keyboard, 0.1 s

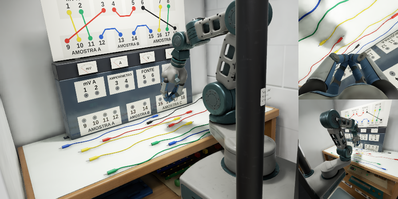R 55 301 1035, -28 91 30, -61 -41 68, 1, tips 0 -10 159, 11 0 159, 0 11 159, -11 0 159. Base. Camera 441, -3 28 96, 99 10 0

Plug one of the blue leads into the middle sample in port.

> a6 f6 w7 k1 e3 j2 x1
